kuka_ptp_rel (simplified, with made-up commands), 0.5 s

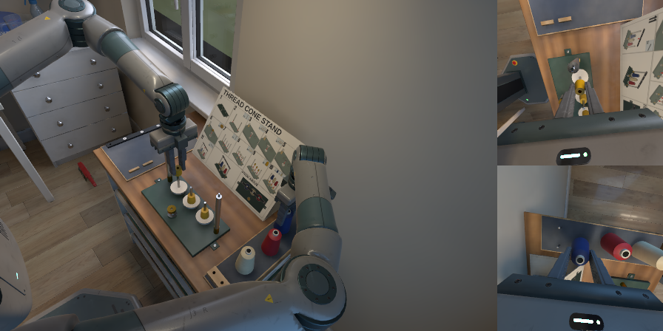R joints 83 27 -88 70 -96 86 -49, 736 -195 84, 0 0 -100, -100 -5 0, 45. L joints 103 32 -110 113 -85 73 -9, 543 130 134, 0 0 -100, 100 4 0, 24. Torso joints 662. Base. Camera 269 -418 798, 52 46 -72, 75 -64 13

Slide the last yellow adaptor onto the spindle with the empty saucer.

R: GRIP(34.6)
L: PTP_REL {A1 0.12, A2 0.10, A3 0.13, A4 0.06, A5 0.14, A6 0.15, A7 -0.06}
L: GRIP(0.2)
